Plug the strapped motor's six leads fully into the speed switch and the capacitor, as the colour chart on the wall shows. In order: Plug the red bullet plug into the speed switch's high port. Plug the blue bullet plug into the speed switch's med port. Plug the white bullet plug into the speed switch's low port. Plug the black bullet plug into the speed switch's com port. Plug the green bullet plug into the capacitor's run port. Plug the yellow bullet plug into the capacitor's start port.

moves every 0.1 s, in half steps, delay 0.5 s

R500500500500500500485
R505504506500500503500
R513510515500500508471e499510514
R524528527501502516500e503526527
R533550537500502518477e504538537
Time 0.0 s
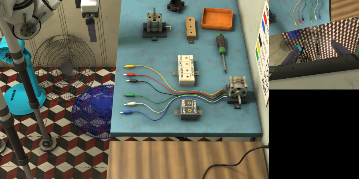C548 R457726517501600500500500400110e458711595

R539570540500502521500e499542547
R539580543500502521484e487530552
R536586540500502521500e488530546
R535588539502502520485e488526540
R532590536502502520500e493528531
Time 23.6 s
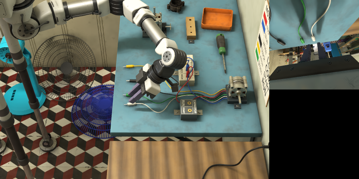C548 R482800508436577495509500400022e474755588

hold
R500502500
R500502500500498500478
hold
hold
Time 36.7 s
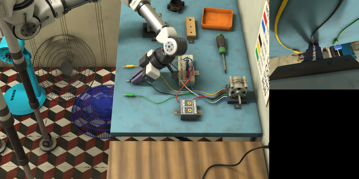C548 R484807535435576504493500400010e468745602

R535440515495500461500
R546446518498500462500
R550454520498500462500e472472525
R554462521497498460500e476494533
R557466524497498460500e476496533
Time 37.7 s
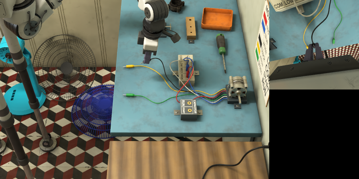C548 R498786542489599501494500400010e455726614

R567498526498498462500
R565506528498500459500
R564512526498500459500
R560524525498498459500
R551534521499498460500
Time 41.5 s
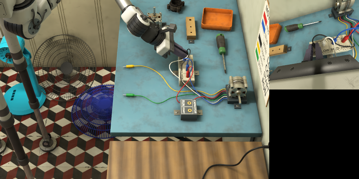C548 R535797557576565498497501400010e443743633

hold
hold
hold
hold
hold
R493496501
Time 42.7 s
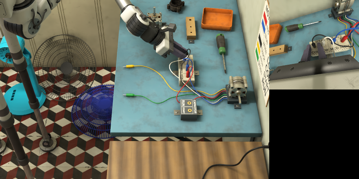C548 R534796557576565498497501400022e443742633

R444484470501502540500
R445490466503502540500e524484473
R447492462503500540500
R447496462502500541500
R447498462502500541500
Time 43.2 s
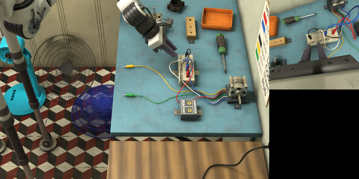C548 R522790553560580499497501400022e442731631

R448502460501500540500
R450504459502502538500
R451506458503502540500
R451508458503500540500
R453512456503500540500
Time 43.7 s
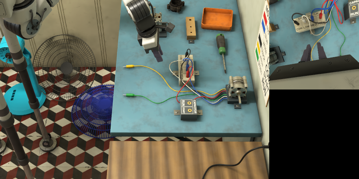C548 R508787544528596500495501400022e447726623

R453516456502500538500
R454518458502500538500
R456522459503500540500
R458526459503502540500
R463532461502502541500
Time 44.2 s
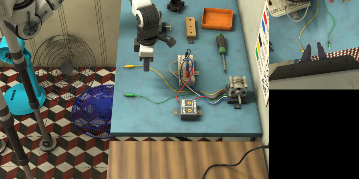C548 R495789533493600501494501400022e457728613

R471534470502500538500
R480532480502500536500
R491524490501500528500
R497516497502500520500
R499506499501500510500
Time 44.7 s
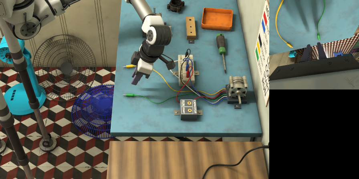C548 R484794522459591504493501400022e467736601

R500502500
hold
R500500500500500500500
R500500500
hold
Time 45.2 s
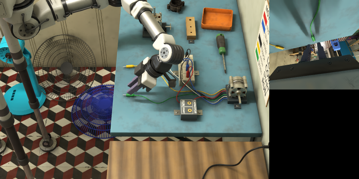C548 R481800518437577505493500400022e472748592

R500502500
R500514500e502500496
R501524499501500501500
R500530497
R500528497
R500522500
R500514500
hold
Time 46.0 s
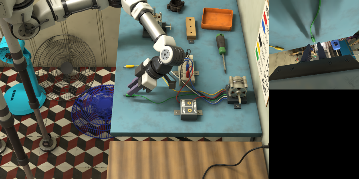C548 R480802518436577505493500400022e472748592

R500504500500500500478
hold
hold
hold
hold
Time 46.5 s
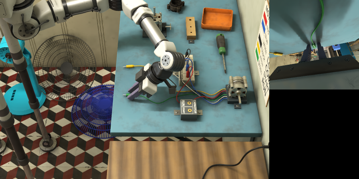C548 R481807518436576505493500400022e473751591

hold
hold
hold
R500494503499500490500
R501482501500500479500
R509460498497500470500
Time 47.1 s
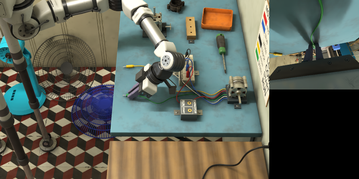C548 R481807517436576504493500400010e473752591

R517444495498498464500
R527440492498498462500
R536442486497500460500
R545448484497500460500e486440499
R552452483497500460500e486444496
R556458482497500460500e488452495
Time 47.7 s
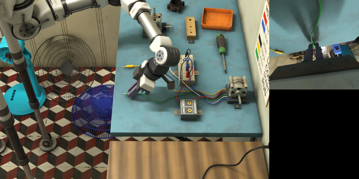C548 R481804517446584504493500400010e471746594

R559466479497500460500
R561472478498498462500e495476491
R564478478498498462500e503500492
R565482477497500460500e505504490
R566488478497500460500
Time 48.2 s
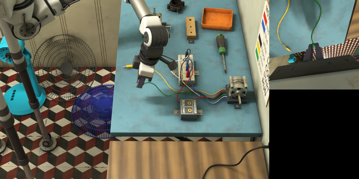C548 R491789514478598502494501400010e467731595

R566492478498500459500
R566498478498500459500e506506489
R566506478498500459500e513528491
R566514478497498460500e513526488
R559524479497498460500e509516486
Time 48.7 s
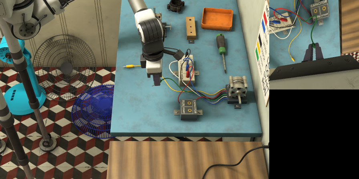C548 R507782509513599500495500400010e467726593

R551534482499500460500e508514488
R538540488499500460500
R524538494498500462500
R509530498497500470500
R501520499498500480500
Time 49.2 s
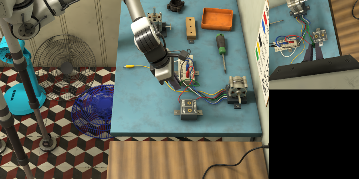C548 R525782503547588498496501400010e469729589

R500510500499500490500
R500506500
hold
hold
hold
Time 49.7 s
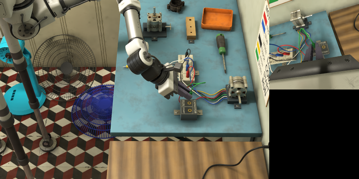C548 R533791501573568498496501400010e471733587

R500500500
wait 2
R500502500
R499504499
R499508499
R500510500
R500514500
R499518501
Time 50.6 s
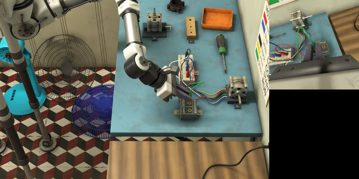C548 R533793501576565498497500400010e471734587

R500526500
R500530500
R500530500500500503500
R503536500
R501530501501500507500
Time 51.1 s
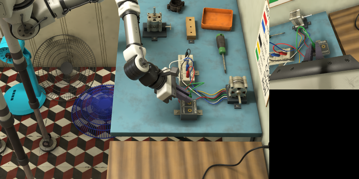C548 R533794500576565498497500400010e471734587

R503528500501500507500
R500518500
R500508500501500504500
R500502500
R501496499
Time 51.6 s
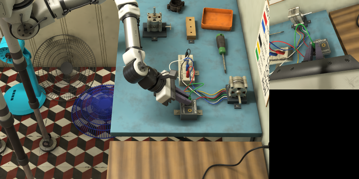C548 R533797501577563498497500400010e472736587

hold
hold
R500494500
hold
R500494500499500499512
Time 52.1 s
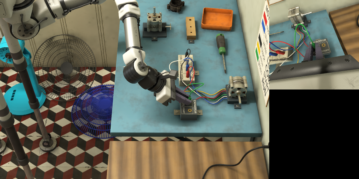C548 R533797501577564498497501400010e472736587

hold
hold
hold
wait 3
R500504500
hold
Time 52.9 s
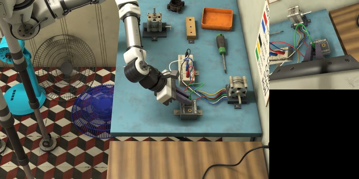C548 R533797501576565498497500400010e472736587

hold
hold
R491494502
R481486503501500501500
R467476511501500510500
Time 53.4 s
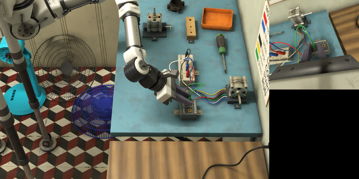C548 R533796501576565498497500400022e472735587

R454472517500498518500
R446472530501498528500
R444476537501498537500e481482539
R447480542501496540500e482492543
R445486546502496541500
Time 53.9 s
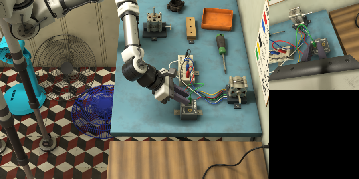C548 R531795501576565498497501400022e471734587

R448490549502498541500
R449494551501498540500
R450498555499496541500
R451500557500496543500
R454502557500496543500
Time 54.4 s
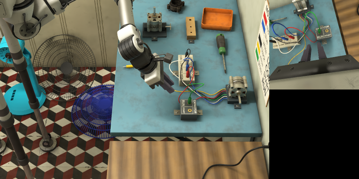C548 R517789509554584500499500400022e467729596

R454504557501496540500
R454508557501498540500
R456508558501498540500
R458510559499496541500
R458514559499496541500
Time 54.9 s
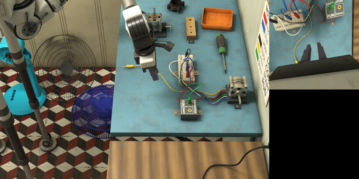C548 R503787523521598501501500400022e462730607

R458518559499498541500
R460520557499498538500
R461524556499496538500e482510524
R466528552499496541500e486496515
R474532542499498541500e494494505
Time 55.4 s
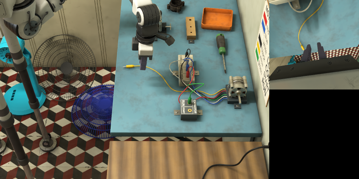C548 R492789538486599500504500400022e457735616

R481532530498498537500e504504496
R491524516498498528500e512502487
R495516507500498518500e512500487
R499508501501500510500e509490486
Re503486492
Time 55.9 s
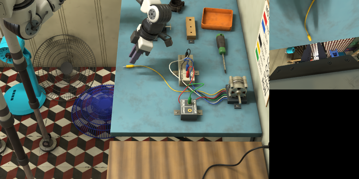C548 R482795552452588497506500400022e453740623

hold
hold
hold
R501514499
R501526499
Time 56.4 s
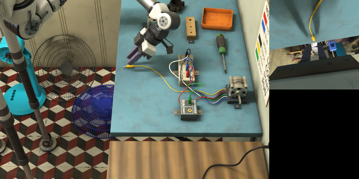C548 R480800555436577495507500400022e455740620

R501532499
R501530499
R500522500
R500512500
R500506500500498500500
hold
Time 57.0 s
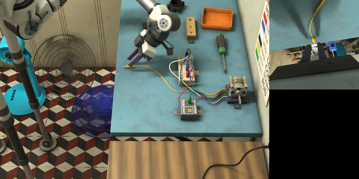C548 R480803555436577496507500400022e455740620

R500502500500500500478
hold
R500502500500500500500
hold
hold
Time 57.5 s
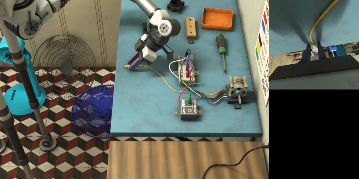C548 R480807555436577495508500400022e456743620

hold
hold
hold
R500490497500500492500
R503474495501502480500
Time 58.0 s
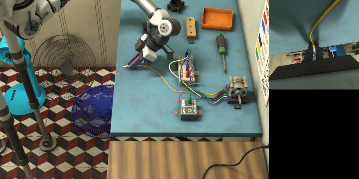C548 R480807555436577495508500400010e456743620

R514452485502502469500
R524436473502502463500e483432496
R535434458501502462500
R544440447501504462500
R550450439502504460500
R553458436502502460500e519484467
R555464432501502459500e524502467
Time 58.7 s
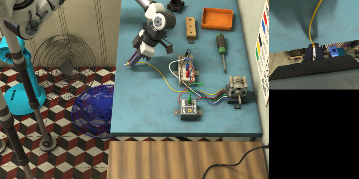C548 R482801553449586497507500400010e454737621

R558472432499502460500e530514465
R558476430499504460500e528504459
R558480430499502460500e524492455
R559486428501502459500e527502452
R561490430501502459500e528510451
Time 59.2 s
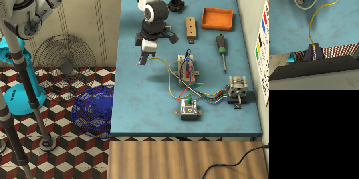C548 R494787538482598500504500400010e455725614

R561496427499504460500e526504448
R559498428499504460500e520494447
R559504428501504459500
R561512430500502457500
R558522432498502459500
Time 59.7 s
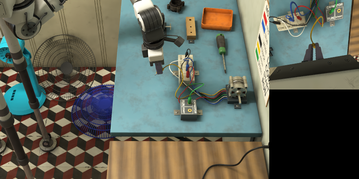C548 R509781520517599501502500400010e462726603

R553530439499504460500
R541538453499504460500
R529542469499502460500
R514536485499502469500
R506526495500502479500
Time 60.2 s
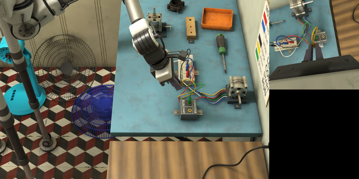C548 R525782502551586500500500400010e468726588

R500514500499502490500
R499508501
hold
hold
R500502500
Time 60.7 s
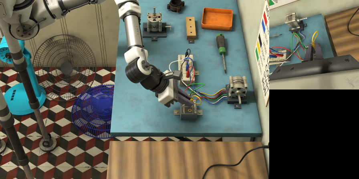C548 R533791492575566498497500400010e472730579

hold
hold
hold
R499502499
R497506500
R497508500
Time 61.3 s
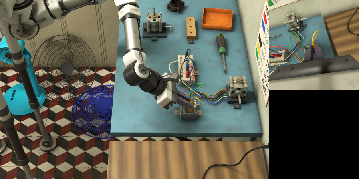C548 R533792492577564498497500400010e472731579

R499510501
R500514500
R500518500
R500522500
R500530500
R500532500501500504500
R501538501
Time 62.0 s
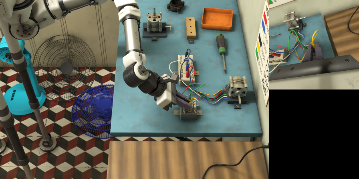C548 R533794492577564498497500400010e472731578

R503534500
hold
R501520499
R500510500500500506500
R500502500
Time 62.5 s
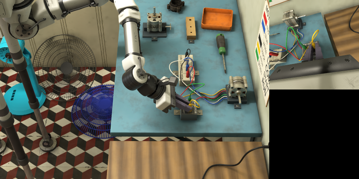C548 R533797492578563498497500400010e473733578

R501496499500500503500
hold
hold
R500496500500500500512
hold
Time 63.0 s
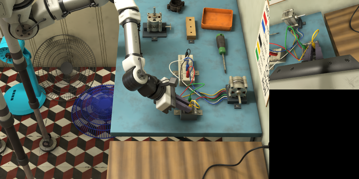C548 R533797492577563498497500400010e473733578

hold
hold
hold
hold
hold
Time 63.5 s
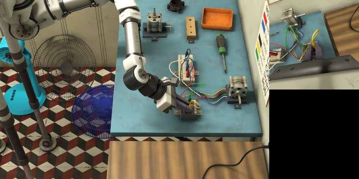C548 R533797492576565498497500400010e473733578

R500500500
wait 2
R489490499500500503500
R474478501500500508500
R456454502501500513500
R440434502502500517538e489474521
R435420502500500518500e489480521
R440418502502500520500e496498520
